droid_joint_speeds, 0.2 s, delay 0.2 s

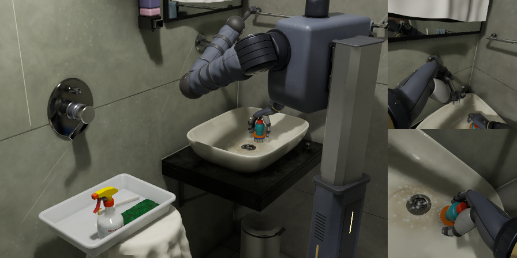R joints 40 48 -76 76 51 -23 26, 550 -274 781, -3 10 -99, 96 28 0, 71, tips 15 4 124, 21 90 125, 4 90 125, -12 90 122, -28 92 108. L joints 58 6 -53 103 20 -74 80, 574 -138 1212, 22 -64 -74, -97 -3 -26, 20, tips 15 -23 124, 16 -72 126, 6 -43 74, -10 -40 66, -22 -39 59. Torso joints 811. Base. Camera -911 1148 1622, 75 -54 -38, -58 -81 0

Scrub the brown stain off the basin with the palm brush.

[-0.04, -0.02, 0.07, 0.04, -0.25, -0.11, 0.12, 0.26, 0.000, 0.000, 0.000, 0.000, 0.000, 0.000, 0.000, 0.000, 0.000, 0.000, 0.000, 0.000, 0.000, 0.000, 0.000, 0.00, 0.00, 0.00, 0.00, 0.00, 0.00, 0.00, 0.80, 0.000, 0.000, 0.000, 0.000, 0.000, 0.000, 0.000, 0.000, 0.000, 0.000, 0.000, 0.000, 0.000, 0.000, 0.000, 0.000, 0.000, 0.000, 0.00]
